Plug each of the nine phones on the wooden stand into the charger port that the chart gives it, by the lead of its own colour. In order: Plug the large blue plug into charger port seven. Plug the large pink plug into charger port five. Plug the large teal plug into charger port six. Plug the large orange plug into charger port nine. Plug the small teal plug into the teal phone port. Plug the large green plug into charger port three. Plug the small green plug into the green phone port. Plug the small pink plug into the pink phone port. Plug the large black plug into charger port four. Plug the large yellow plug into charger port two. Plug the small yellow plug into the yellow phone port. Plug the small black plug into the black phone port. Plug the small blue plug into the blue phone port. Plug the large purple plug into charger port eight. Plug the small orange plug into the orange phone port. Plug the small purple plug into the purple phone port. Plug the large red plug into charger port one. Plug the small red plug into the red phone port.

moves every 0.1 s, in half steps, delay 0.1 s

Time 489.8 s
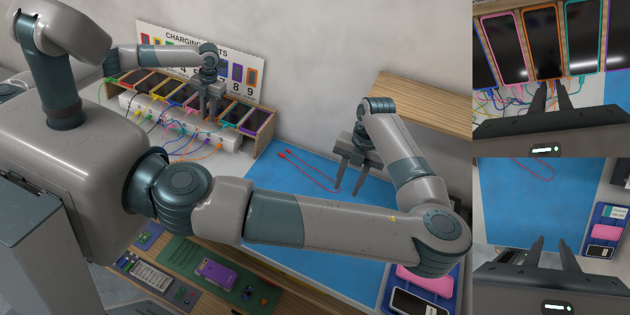C543 R590687424500600500589499454040e591624339 L486716534500600500588500453023e403648516

hold
L497500499
hold
hold
L493474490
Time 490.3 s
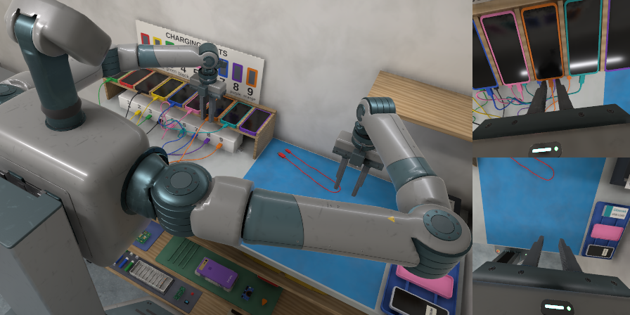C543 R590687424500600500589499454040e591624339 L486716534500600500588500453023e402648516

L486450478
L468434444500504500500
L447436408500512500506e448476514
L430454379498532501500e432484513
L419472364498552501511
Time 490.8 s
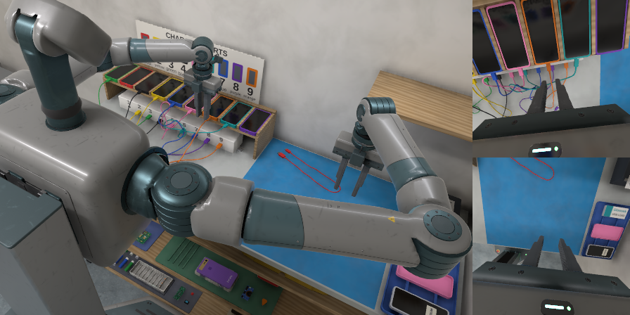C543 R590687424500600500589500454040e591624338 L481706524500600501586500450029e397644518

L415490359498570501500
L414500358498578501505
L415512359496580502500
L420528368496576502500
L438562399496558502500
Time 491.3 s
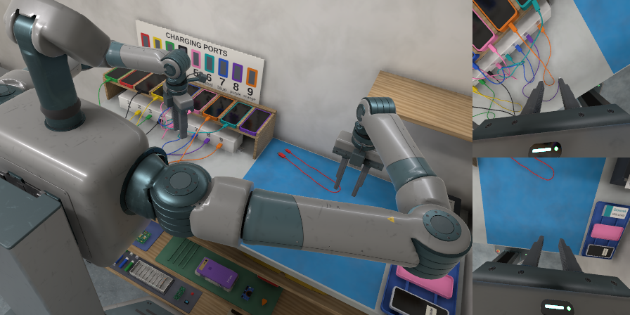C543 R590687424500600500589499454040e591624339 L463705494501600501550501413039e383645519

L459592436496538502500e485554488
L480616466
L491618487498508501500
L495602494
L496578497
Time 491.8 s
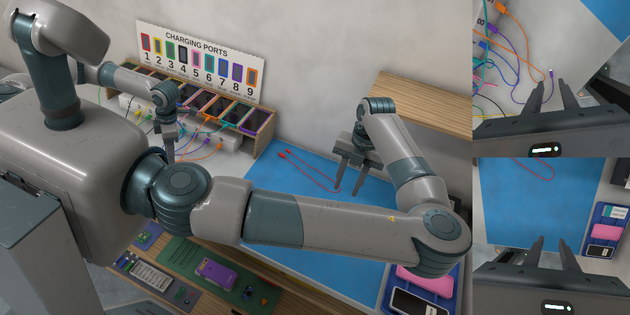C543 R590687424500600500589499454040e591624339 L457726483500600500529500404039e379656517

L496546497
L499522498
L499508498
hold
hold
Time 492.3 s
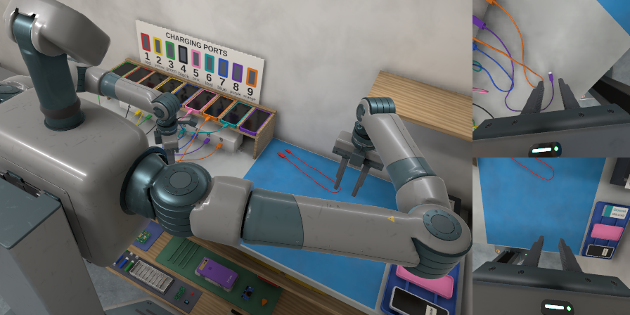C543 R590687424500600500589499454040e591624339 L457734483500600500529500404039e378663515

hold
hold
L496514497500498500490
L496530497500494500482
L496542497500492500500
L496544500
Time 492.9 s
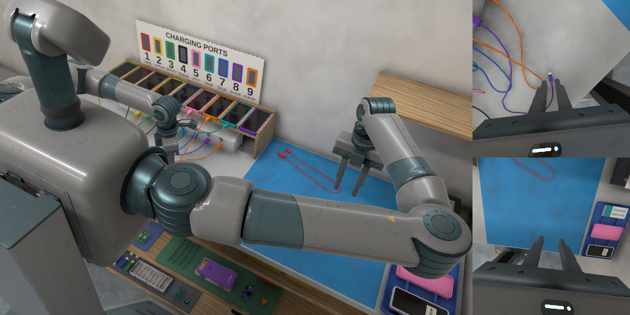C543 R590687424500600500589499454040e591624339 L457737483500600500531500405021e378664514

L497540499500496500500
L497532499
hold
L497508499
hold
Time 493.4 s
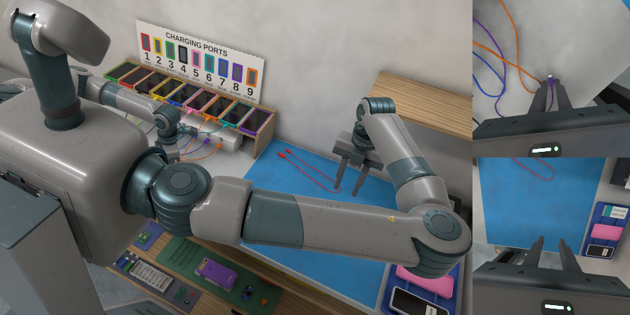C543 R590687424500600500589499454040e591624339 L457745483499600499533500406021e377669512

L497500499
L497498499502500499490
hold
hold
hold
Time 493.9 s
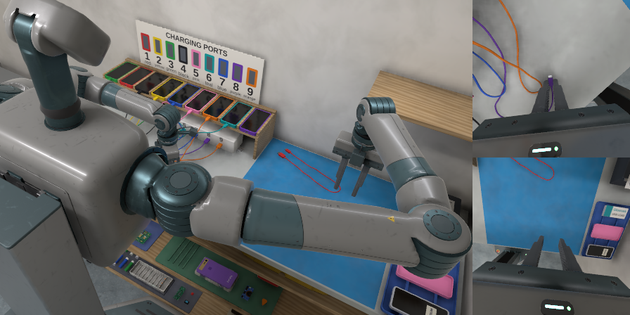C543 R590687424500600500589499454040e591624339 L457745483500600500533500406012e377669512

L497500499
L497502499
L497504499
L497506499
hold
L497506499
hold
L497504499500500500494
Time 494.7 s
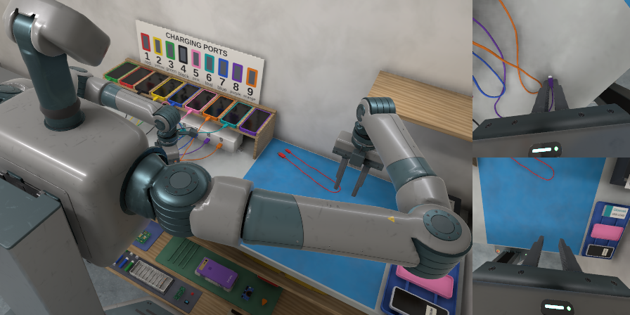C543 R590687424500600500589499454040e591624339 L457745483500600500533500406012e377669512

L497504499500500500494
L497504499500500500494
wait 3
L511486494500494500500
L528468490500488500500
L560448480499480498500e568484505
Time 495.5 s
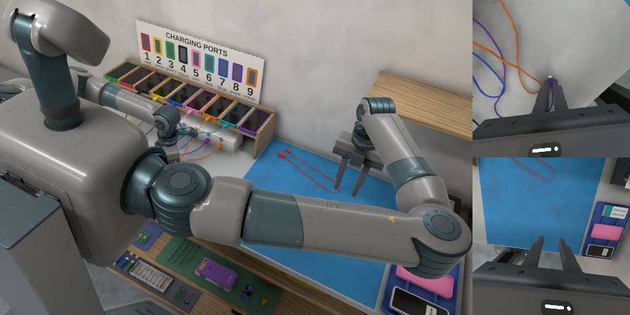C543 R590687424500600500589499454040e591624339 L457745483500600500534500406011e378669512

L581436473500472500500
L596432468500466500500
L599428468500466500500
L581408473499470498500
L560386480499476498500
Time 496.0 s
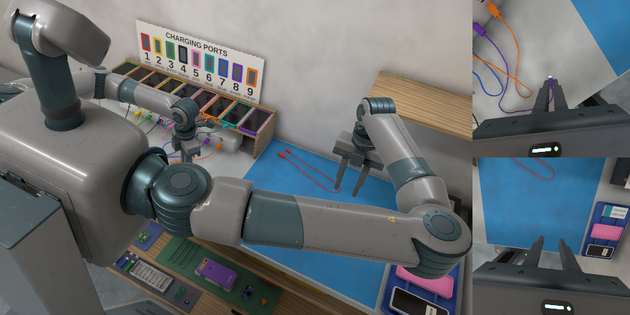C543 R590687424500600500589499454040e591624339 L474733478499600500552500415011e396666512

L545368487499474498500e565428507
L547366491500468500500e568398509
L578396493500450500500e587404497
L606434499500438500500
L613474526498444501500
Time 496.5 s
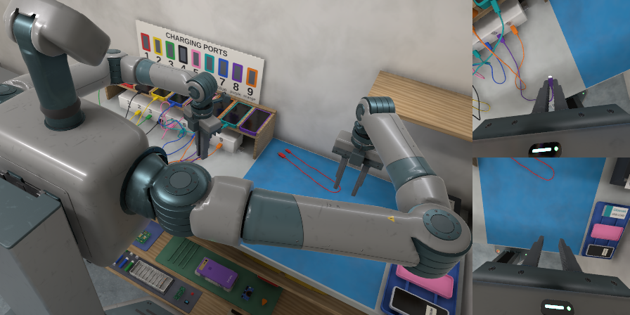C543 R590686424501600500589499454040e591624339 L488707475500600500572500430011e412650513

L601496562500460500500
L581508593501478497500
L566512608
L558512614
L555514613
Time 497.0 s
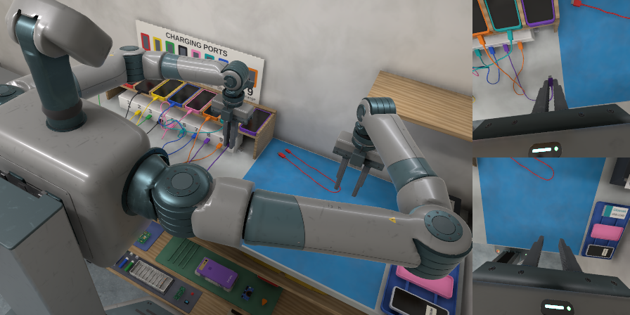C543 R590687424500600500589499454040e591624339 L509705488499600499588500453011e427646508

L549526603
L542538589
L528546562e532508479
L513546538
L503532519
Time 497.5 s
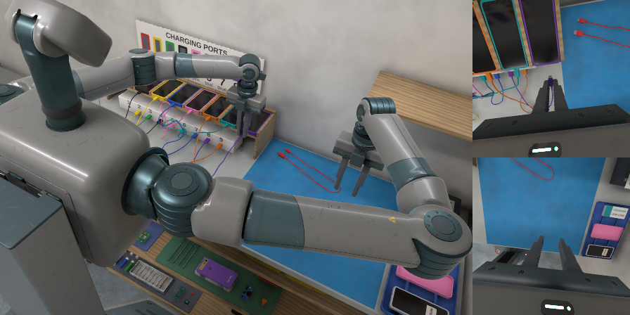C543 R591687424500600500589499454040e591624339 L520711508499600499589500453011e435645503

L497520508
hold
hold
hold
hold
